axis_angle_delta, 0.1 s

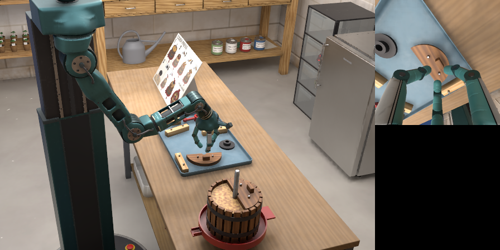R 100 488 86, 0 0 -100, 19 -98 0, 31, tips 0 -24 153, 21 12 152, -20 12 153. Base. Camera 1453 -347 1143, -75 41 -52, 47 88 2

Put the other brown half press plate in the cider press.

position: 0.1 0.0 -0.4; gripper: 3.1; thumb: 0.0 0.0 0.0; index: 0.0 0.0 0.0; middle: 0.0 0.0 -0.1
